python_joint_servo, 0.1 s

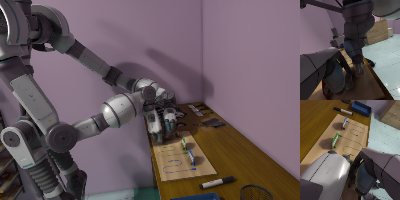R joints 26 0 -38 92 -6 -109 127, 576 57 17, 14 37 -92, 3 -93 -37, 0, tips 19 49 132, 27 68 137, 9 56 78. L joints 44 34 -56 76 107 -55 -64, 607 57 19, -18 -35 -92, -25 92 -30, 0, tips 22 -49 134, 28 -64 137, 9 -56 77. Torso joints 563. Base. Camera 622 -949 535, -8 96 -28, 99 6 -8
right.servo_j([0.450, 0.000, -0.661, 1.598, -0.106, -1.895, 2.214])
right.gripper.move(0.000)
right.move_thumb(0.019, 0.049, 0.132)
right.move_index(0.027, 0.068, 0.137)
right.move_middle(0.009, 0.056, 0.078)
left.servo_j([0.768, 0.592, -0.986, 1.320, 1.866, -0.967, -1.120])
left.gripper.move(0.000)
left.move_thumb(0.022, -0.049, 0.134)
left.move_index(0.028, -0.064, 0.137)
left.move_middle(0.009, -0.056, 0.077)
torso.move(0.563)
base.move(0.000, 0.000, 0.000)

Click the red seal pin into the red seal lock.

right.servo_j([0.457, -0.002, -0.677, 1.586, -0.129, -1.905, 2.220])
right.move_thumb(0.025, 0.057, 0.129)
right.move_index(0.029, 0.058, 0.132)
right.move_middle(0.009, 0.056, 0.077)
left.servo_j([0.776, 0.592, -0.992, 1.317, 1.857, -0.969, -1.107])
left.move_thumb(0.025, -0.057, 0.129)
left.move_index(0.030, -0.056, 0.131)
